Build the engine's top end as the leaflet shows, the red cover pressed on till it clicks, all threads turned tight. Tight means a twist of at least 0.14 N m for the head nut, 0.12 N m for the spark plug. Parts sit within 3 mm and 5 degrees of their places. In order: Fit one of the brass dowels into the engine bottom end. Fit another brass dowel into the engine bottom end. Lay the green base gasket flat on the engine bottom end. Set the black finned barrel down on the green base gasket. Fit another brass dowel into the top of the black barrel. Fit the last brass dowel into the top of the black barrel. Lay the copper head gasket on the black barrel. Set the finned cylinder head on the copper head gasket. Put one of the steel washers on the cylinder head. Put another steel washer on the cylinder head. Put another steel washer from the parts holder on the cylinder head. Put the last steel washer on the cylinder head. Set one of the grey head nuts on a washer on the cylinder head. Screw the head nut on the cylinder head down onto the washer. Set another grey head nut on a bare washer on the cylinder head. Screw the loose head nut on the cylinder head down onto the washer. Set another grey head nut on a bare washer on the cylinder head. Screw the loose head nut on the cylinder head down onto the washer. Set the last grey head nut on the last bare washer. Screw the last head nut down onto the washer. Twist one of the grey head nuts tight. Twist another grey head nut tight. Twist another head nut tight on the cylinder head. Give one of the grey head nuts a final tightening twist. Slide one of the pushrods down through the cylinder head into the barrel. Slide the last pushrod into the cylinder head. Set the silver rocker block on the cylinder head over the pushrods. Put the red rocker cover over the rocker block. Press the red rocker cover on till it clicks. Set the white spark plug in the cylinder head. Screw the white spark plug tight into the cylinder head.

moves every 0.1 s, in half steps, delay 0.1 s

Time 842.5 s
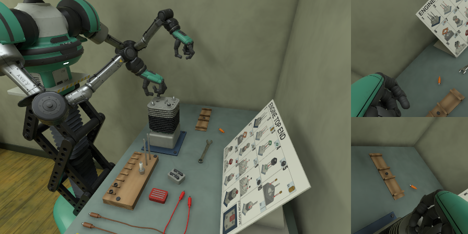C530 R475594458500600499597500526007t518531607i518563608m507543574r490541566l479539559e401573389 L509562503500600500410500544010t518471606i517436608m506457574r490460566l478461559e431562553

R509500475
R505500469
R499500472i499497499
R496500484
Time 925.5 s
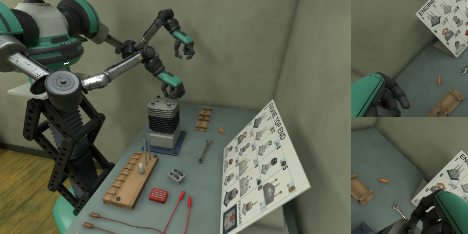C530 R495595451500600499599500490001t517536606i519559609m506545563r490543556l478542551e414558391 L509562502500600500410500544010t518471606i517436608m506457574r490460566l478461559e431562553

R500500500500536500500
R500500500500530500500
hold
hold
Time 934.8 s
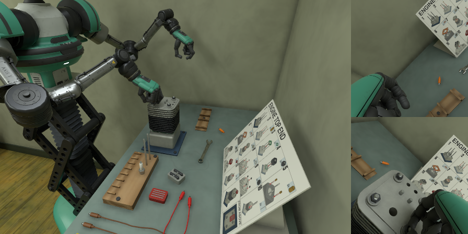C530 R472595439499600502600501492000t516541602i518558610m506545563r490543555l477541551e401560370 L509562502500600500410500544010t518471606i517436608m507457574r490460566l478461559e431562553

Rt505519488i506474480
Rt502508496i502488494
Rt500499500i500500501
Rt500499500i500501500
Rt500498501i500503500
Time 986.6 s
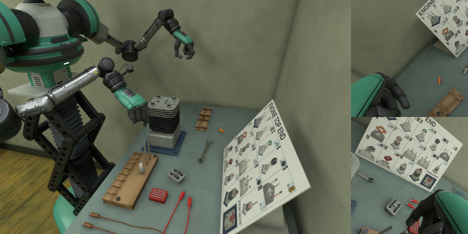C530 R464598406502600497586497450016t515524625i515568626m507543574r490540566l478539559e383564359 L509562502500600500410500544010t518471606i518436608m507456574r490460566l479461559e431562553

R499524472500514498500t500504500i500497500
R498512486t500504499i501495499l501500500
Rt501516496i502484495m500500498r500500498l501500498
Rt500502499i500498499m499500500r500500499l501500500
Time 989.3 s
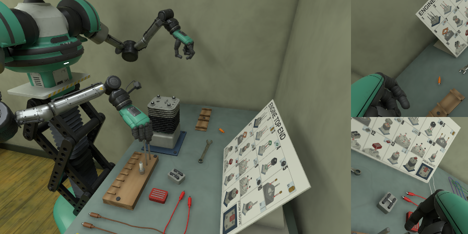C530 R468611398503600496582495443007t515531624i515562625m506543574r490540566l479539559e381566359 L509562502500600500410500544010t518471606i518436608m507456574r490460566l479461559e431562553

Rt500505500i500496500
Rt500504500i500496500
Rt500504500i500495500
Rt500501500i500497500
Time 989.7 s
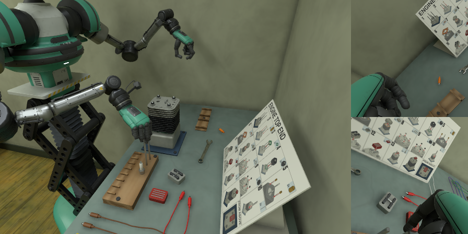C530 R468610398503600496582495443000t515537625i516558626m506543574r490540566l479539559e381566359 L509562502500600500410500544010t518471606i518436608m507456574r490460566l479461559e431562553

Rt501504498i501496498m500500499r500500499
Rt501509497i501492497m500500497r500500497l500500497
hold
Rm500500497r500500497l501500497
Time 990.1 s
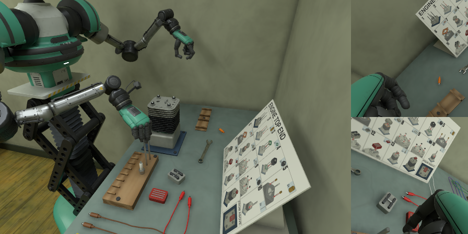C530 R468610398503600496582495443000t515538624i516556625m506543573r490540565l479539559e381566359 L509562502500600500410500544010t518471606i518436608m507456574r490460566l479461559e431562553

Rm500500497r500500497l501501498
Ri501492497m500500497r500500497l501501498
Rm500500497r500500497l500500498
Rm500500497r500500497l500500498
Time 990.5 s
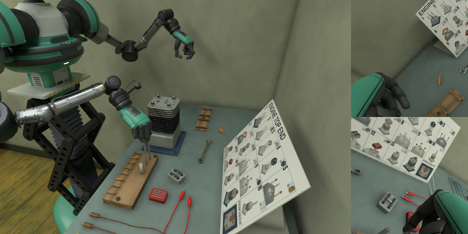C530 R468611398503600496582495443000t515538624i516556625m506544569r490540561l479540555e381566359 L509562502500600500410500544010t518471606i518436608m507456574r490460566l479461559e431562553

R500486500 L500504500500504500500
R500464500m500500497r500501497l500501498 L498514502500514500500
R506438503500498500500 L496524504500524500500
R519420512500496500500m500500497l500501498 L494532505500532500500
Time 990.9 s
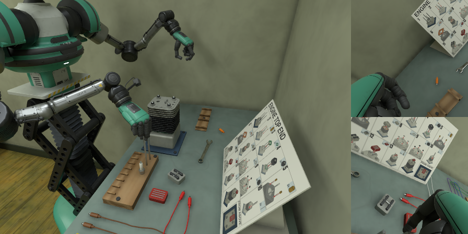C530 R468604399503600496582495443000t515538624i516556625m507544565r491541557l479541552e382565359 L509565503500600500415500552010t518471606i518436608m507456574r490460566l479461559e429563554

R537412522500492500500m500501498r499501499l500501499 L494534505500536500500
R550414533500488500500e563476521 L494532505500538502500
R560420536500488500500e569470527 L495530507502536502500
R564426537500486500500r500502499 L495530507502532500500
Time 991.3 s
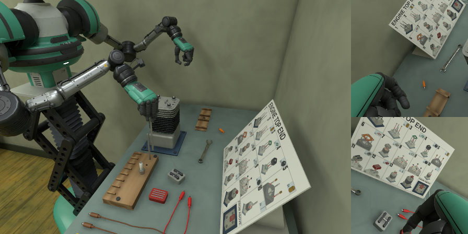C530 R476588403503600496586495448000t515538624i516556625m507545563r490541556l478542551e390562361 L507571503499600501429499570010t518471606i518436608m507456574r490460566l479461559e428563555

R563426541500486500500 L494528505500526500500
R561426546500488500500 L494522505500520500500
R560428550500490500500 L496512504500512500500
R556428554500492500500 L498504502
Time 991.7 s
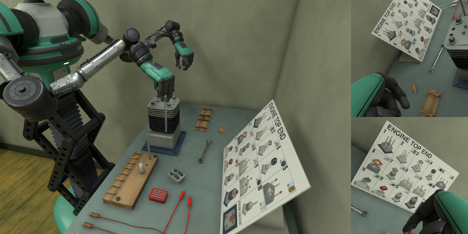C530 R490573412503600496590496456000t515538624i516556625m507545563r490543556l478542551e405555369 L506577505500600502443498582010t518471606i518436608m507456574r490460566l479461559e426564556

R547432561
R536434572e554444554
R521444584500498498500e547430543
R504456590500490498500e536436536
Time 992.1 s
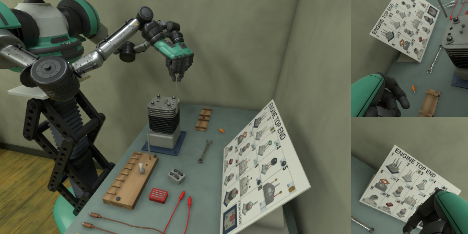C530 R500558428503600496591496459000t515538624i516556625m507545563r490543556l478542551e420541383 L506577505500600502443498582010t518471606i518436608m507456574r490460566l479461559e426564556

R488474588500484498500e522466534
R479492579500478500500e511492527
R478506559502480500500
R485516532502488500500
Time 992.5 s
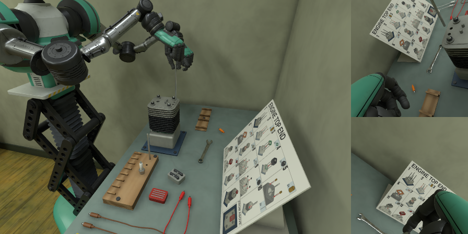C530 R497555443503600496595496470000t515538624i516556625m507545563r490543556l478542551e423537388 L506577505500600502443498582010t518471606i518436608m507456574r490460566l479461559e426564556

R493518511500494500500
R498510502
hold
R500500500502500500500
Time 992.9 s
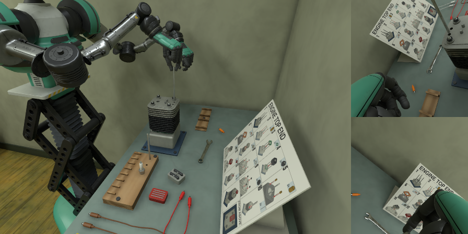C530 R496558446504600497596496474000t515538624i516556625m507545563r490543556l478542551e423539389 L506577505500600502443498582010t518471606i518436608m507456574r490460566l479461559e426564556

hold
hold
R500502496
R502504496
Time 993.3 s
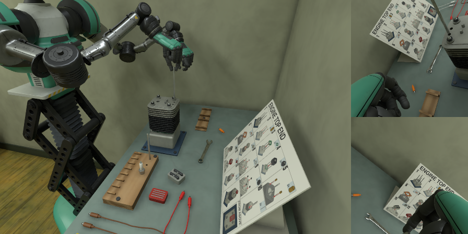C530 R496558446504600497596496474000t515538624i516556625m507545563r490543556l478542551e423539389 L506577505500600502443499582010t518471606i518436608m507456574r490460566l479461559e426564556

hold
R500500498
R500502498
R500504500
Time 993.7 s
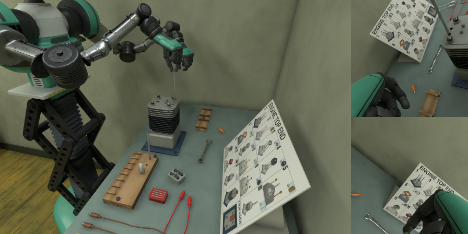C530 R496559445504600497596496474000t515538624i516556625m507545563r490543556l478542551e422539388 L506577505500600502443498582010t518471606i518436608m507456574r490460566l479461559e426564556

R500504500
R498504500
R498504500
R500504500
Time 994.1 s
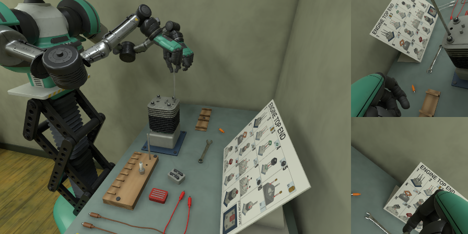C530 R496560445504600497596496474000t515538624i516556625m507545563r490543556l478542551e422540388 L506577505500600502443498582010t518471606i518436608m507456574r490460566l479461559e426564556

R500502500
R500502500
hold
hold
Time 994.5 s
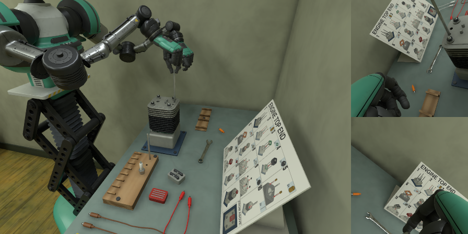C530 R496560445504600497596496474000t515538624i516556625m507545563r490543556l478542551e422540388 L506577505500600502443498582010t518471606i518436608m507456574r490460566l479461559e426564556

hold
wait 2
R498522498
R498544498
R500556500
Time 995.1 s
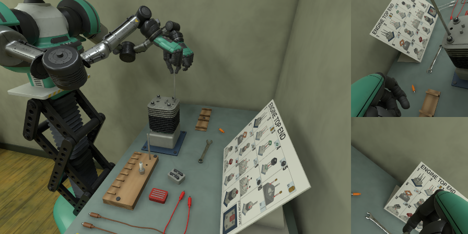C530 R496562445504600497596496474000t515538624i516556625m507545563r490543556l478542551e422541388 L506577505500600502443499582010t518471606i518436608m507456574r490460566l479461559e426564556

R500554500500500498500
R500552500
R498544500
R498526500m500500499
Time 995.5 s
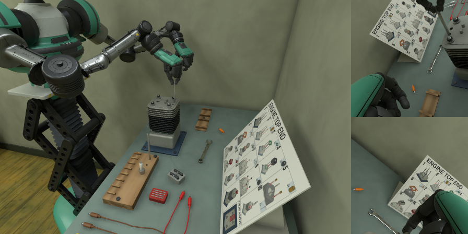C530 R496573445504600497596495474000t515541624i517553624m507545563r490543556l478542551e419546387 L506577505500600502443498582010t518471606i518436608m507456574r490460566l479461559e426564556

hold
hold
R500520500
R500540500e494510499
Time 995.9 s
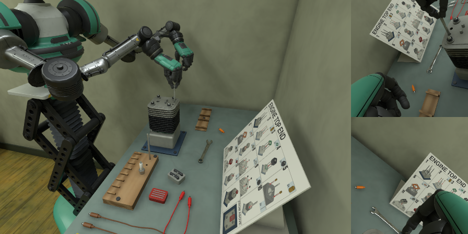C530 R496577445505600497596495474000t515541623i517553624m507545562r490543556l478542551e419548387 L506577505500600502443498582010t518471606i518436608m507456574r490460566l479461559e426564556

R500546500
R500536500
R500524500
hold
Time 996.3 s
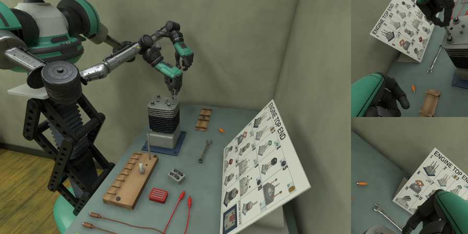C530 R496585445504600497596495474000t515541624i517553624m507545562r490543556l479542551e417551387 L506577505500600502443498582010t518471606i518436608m507456574r490460566l479461559e426564556

hold
hold
R498510500
R498522500t501506498
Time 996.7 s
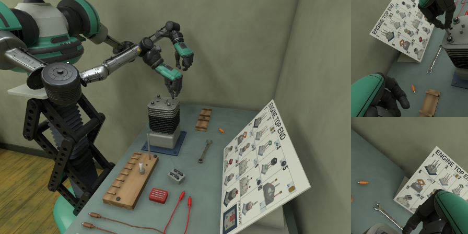C530 R496586445504600497596495474000t515541624i517553624m507545562r490543556l479542551e417551387 L506577505500600502443498582010t518471606i518436608m507456574r490460566l479461559e426564556

R500526500
R500518500
R500510500
hold
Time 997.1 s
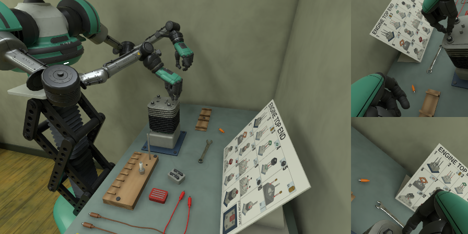C530 R496591445504600497596495474000t515542623i517553624m507545562r490543556l479542551e416553387 L506577505500600502443498582010t518471606i518436608m507456574r490460566l479461559e426564556

hold
hold
Rt500502499i500498499m500500501r500500501
R500498500t500499500i500501500
R500488500t500498500
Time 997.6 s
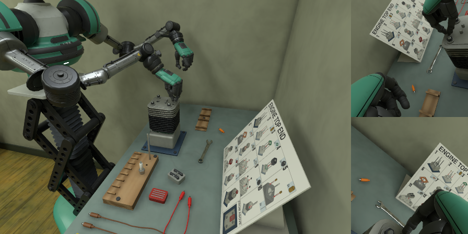C530 R496591445504600497596495474000t515541623i517553624m507545563r490543556l478542551e416553387 L506577505500600502443498582010t518471606i518436608m507456574r490460566l479461559e426564556

R500478500t500498500i500502500
R500472500t500497500i499503500m500499501r500499501l500499502
R500474498t500494500i499505500m499499505r500498504l501499504
R500484500i499506501m500498505r500499503l500499503
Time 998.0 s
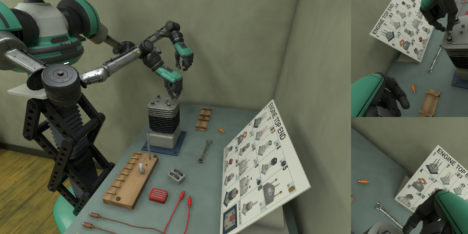C530 R496587445504600497596495474000t515538624i516556625m507544564r490543557l478541552e417552387 L506577505500600502443498582010t518471606i517436608m507456574r490460566l478461559e426564556

Rt500495501m500499507r500497504l501499505
Rm500500505r500497504
Ri500501500m499501505r500498504l501499504
R498498496t501499500i500502500m499500502
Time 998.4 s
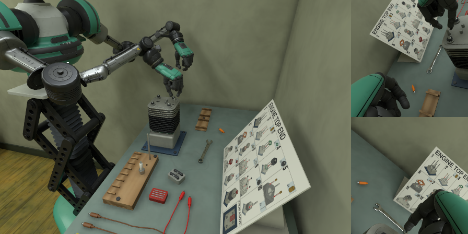C530 R496586445504600497596495474005t515532624i516561625m507543571r490540562l479540557e417551387 L506577505500600502443498582010t518471606i517436608m507456574r490460566l478461559e426564556

R488494483500494500500m500500502r500500502
R478492466500488500500t500499500r500501501l500500501
R466492443500480500500r500501501e468498425
R454494427500476502500r500501501
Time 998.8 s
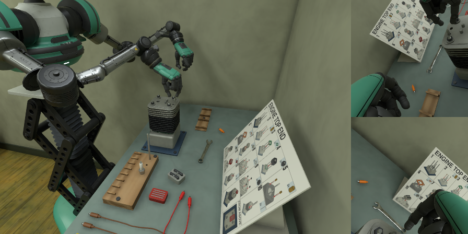C530 R494585442505600497597495478007t515531624i516563625m506543574r490539565l479539559e415552383 L506577505500600502443499582010t518471606i517436608m507456574r490460566l478461559e426564556

R447506419500472502500
R445522424502468502500
R446538428502470502500
R446546429500472502500
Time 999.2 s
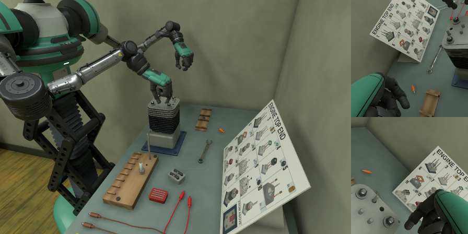C530 R484586427504600499600496498008t515531625i516563625m506543574r490540566l479539560e402552364 L506577505500600502443499582010t518471606i518436608m507456574r490460566l478461559e426564556

R448550433500476500500e418490435
R453550437500480500500
R459544442500484502500
R466538451500486502500
